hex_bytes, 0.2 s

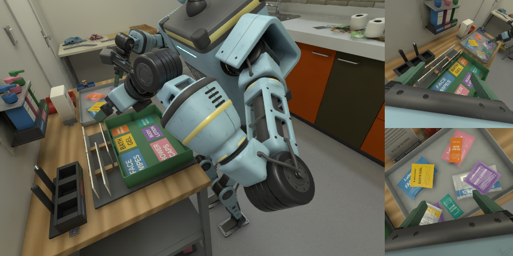R -440 418 1059, -42 91 -4, -8 1 100, 110. L -222 255 474, -70 57 44, 51 -4 86, 110. Base. Camera 1352, -5 59 81, 100 9 0

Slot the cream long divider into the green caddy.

8008008008008008000008207D79287A9743877000800800800
